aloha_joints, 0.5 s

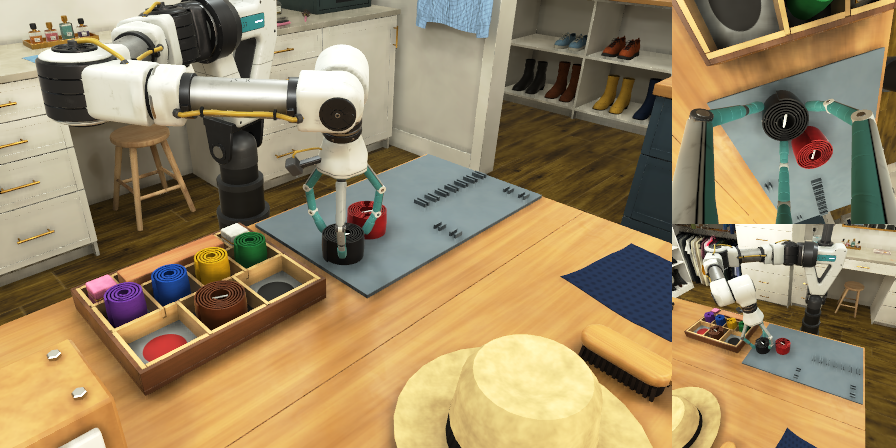R joints 99 65 -97 95 -77 88 91, 499 -290 47, -9 16 -98, -47 87 18, 71, tips 0 -41 199, 37 22 199, -37 21 200. Torso joints 332. Base. Camera 937 -999 543, -47 73 -49, 84 54 -1
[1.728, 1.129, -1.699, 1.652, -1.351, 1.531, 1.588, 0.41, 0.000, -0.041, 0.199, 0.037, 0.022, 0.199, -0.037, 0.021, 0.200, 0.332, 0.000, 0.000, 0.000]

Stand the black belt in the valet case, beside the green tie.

[1.789, 1.171, -1.659, 1.633, -1.324, 1.637, 1.549, 0.32, 0.000, -0.030, 0.198, 0.023, 0.013, 0.197, -0.022, 0.013, 0.197, 0.332, 0.000, 0.000, 0.000]
